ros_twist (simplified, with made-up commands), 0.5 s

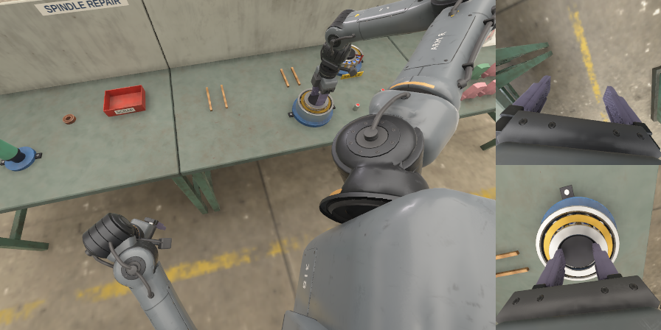R 83 -739 82, 0 0 -100, -46 89 0, 49. L 462 -35 85, 0 0 -100, 0 100 0, 94. Base. Head -73 64. Camera 178 -59 736, 12 -42 -90, -96 -29 0

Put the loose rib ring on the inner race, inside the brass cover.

right_twist: {linear: {x: 0.000, y: 0.000, z: 0.005}, angular: {x: 0.00, y: 0.00, z: 0.00}}
right_gripper: {position: 0.039}
left_twist: {linear: {x: 0.000, y: 0.000, z: 0.000}, angular: {x: 0.00, y: 0.00, z: 0.00}}
left_gripper: {position: 0.094}
cmd_vel: {linear: {x: 0.000, y: 0.000}, angular: {z: 0.000}}
head: {pan: 0.00, tilt: 0.00}
